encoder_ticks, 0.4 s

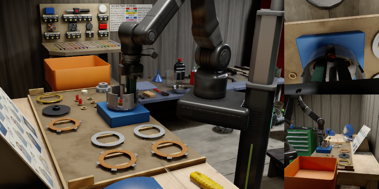R joints -70 30 101 0 49 19, 265 366 980, 0 0 -100, -78 63 0, 19. Torso joints 500. Base. Camera -251 1359 1357, 41 -86 -32, -90 -43 2
1257,2392,3194,2048,2604,2260,19,500,0,0,2048

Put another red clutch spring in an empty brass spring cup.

1258,2349,3171,2048,2669,2262,19,500,0,0,2048
